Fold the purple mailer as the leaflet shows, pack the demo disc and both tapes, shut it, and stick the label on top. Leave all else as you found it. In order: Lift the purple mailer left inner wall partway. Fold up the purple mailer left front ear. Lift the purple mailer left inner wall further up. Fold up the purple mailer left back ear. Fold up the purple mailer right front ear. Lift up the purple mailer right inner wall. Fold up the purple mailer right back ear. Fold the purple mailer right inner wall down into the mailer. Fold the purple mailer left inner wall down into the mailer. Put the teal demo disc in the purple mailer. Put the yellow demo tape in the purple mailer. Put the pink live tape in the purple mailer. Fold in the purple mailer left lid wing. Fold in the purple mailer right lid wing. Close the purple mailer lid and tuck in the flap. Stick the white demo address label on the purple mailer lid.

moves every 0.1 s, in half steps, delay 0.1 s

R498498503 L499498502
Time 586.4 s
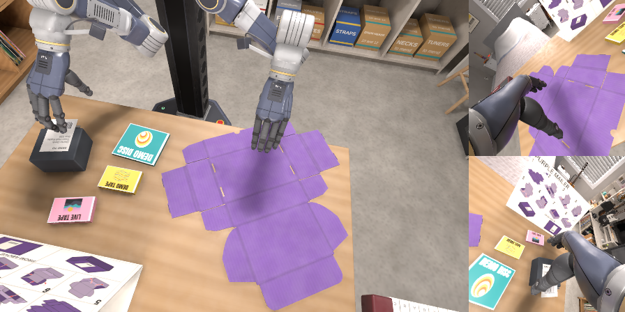C560 R413624353500600500473500404096t515488623i521606624m504606625r487607622l472604602e443625428 L527633351500600500527500596096t515512623i521394624m504394625r487393622l472396602e555636426

R498494503 L499492502
R499480502e500480500 L498478503e501482498
R499462502e500464500 L498462503e500466500
R498452503e498456499 L498452503e500456500
R498454503e498456499 L499452502e501456498
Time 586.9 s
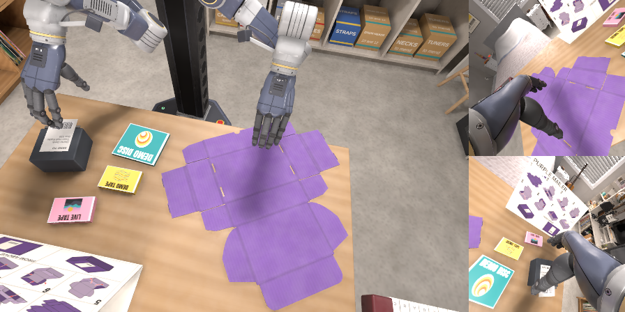C560 R413617353500600500473500404096t515488623i521606624m504606625r487607622l472604602e443619427 L527626351500600500527500596096t515512623i521394624m504394625r487393622l472396602e555629426

R499460502e500460500 L499458502e500460500
R499474502e501470503 L499474502e498472503
hold
hold
hold
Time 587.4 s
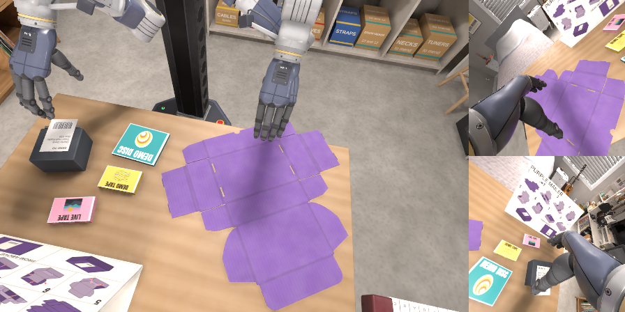C560 R413611353500600500473500404096t515488623i521606624m504606625r487607622l472604602e443613428 L527621351500600500527500596096t515512623i521394624m504394625r487393622l472396602e555623426

hold
hold
B500501501
B502507504
B504515508
B506525513
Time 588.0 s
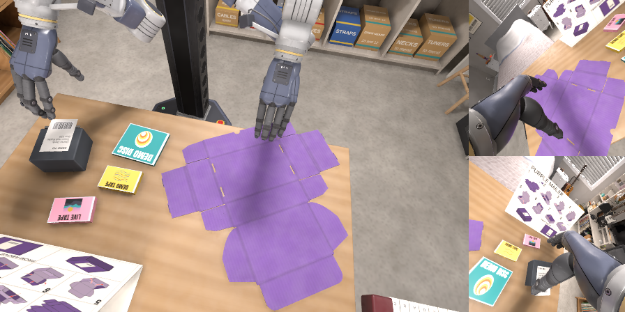C560 R415611352500600500474500404096t515488623i521606624m504606625r487607622l472604602e447612426 L529620351500600500526500596096t515512623i521394624m504394625r487393622l472396602e558623426

B508533518
B511541522
B512547525
B513552527
B513555529
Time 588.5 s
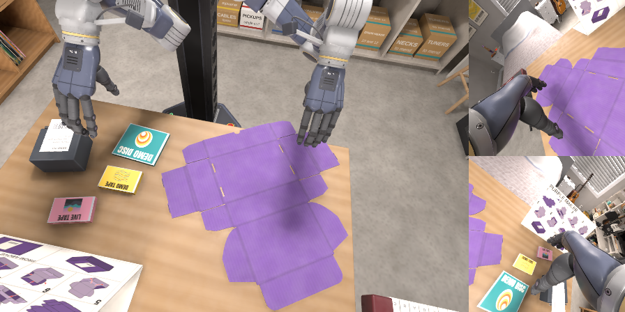C560 R445611339500600500481500402096t515488623i521606624m504606625r487607622l472604602e472612415 L559621347500600500519500598096t515512623i521394624m504394625r487393622l472396602e583623424

B514558531
B514559532
B514559532
B513556530
B513553528
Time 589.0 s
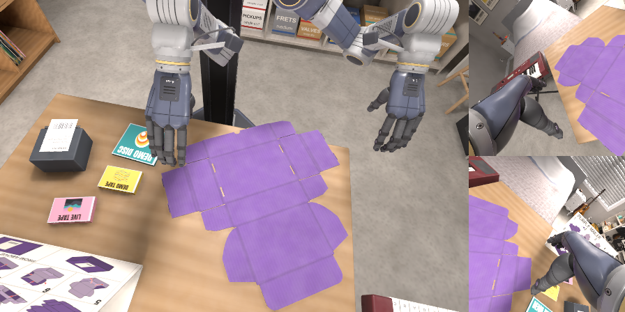C560 R491611325500600500493500400096t515488623i521606624m504606625r487607622l472604602e509612403 L603621346500600500507500600096t515512623i521394624m504394625r487393622l472396602e618623426

B512548526
B510542523
B508535519
B507527515
B505518510
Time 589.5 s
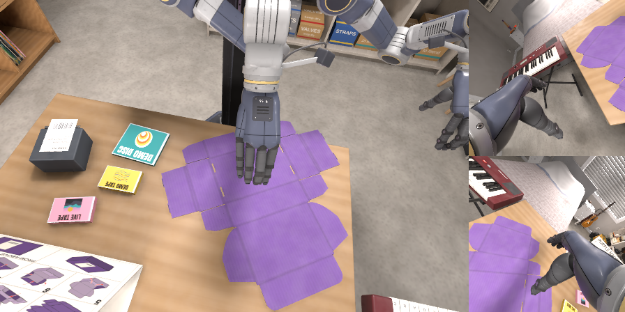C560 R526611318499600500502500400096t515488623i521606624m504606625r487607622l472604602e534612398 L636621349499600500498500600096t515512623i521394624m504394625r487393622l472396602e641623429

B503509505
hold
hold
hold
hold
